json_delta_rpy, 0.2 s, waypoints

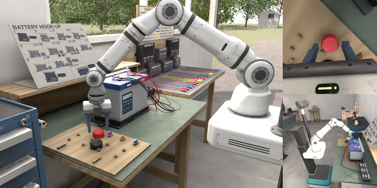R 593 308 45, 0 0 -100, -70 -71 0, 62. Base. Camera -48 1008 487, 50 -82 -30, -85 -52 1

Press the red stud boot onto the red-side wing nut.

{"arm": {"position": {"x": 0.2, "y": 0.1, "z": -10.3}}, "base": {"forward": 0.1, "left": 0.0, "turn_left": 0.0}}
